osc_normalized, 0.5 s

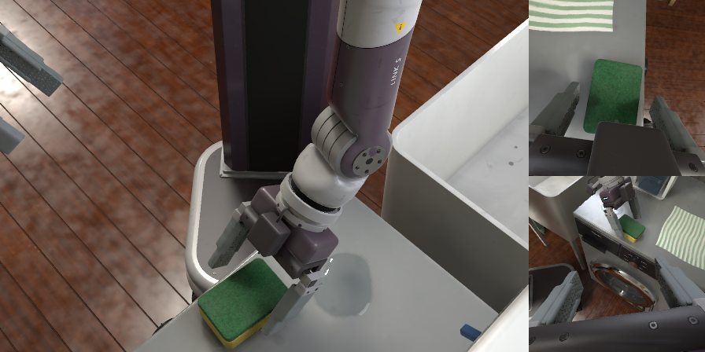R 398 -254 215, 25 73 -64, 96 -11 25, 94. L 514 -24 37, 37 -46 -80, -77 -63 0, 94. Camera 834 3 724, -57 -2 -82, -3 100 0

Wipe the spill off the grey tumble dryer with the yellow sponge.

[0.000, 0.000, 0.000, 0.000, 0.000, 0.000, -1.00, 0.012, -0.005, -0.040, 0.001, -0.011, -0.001, -0.15]
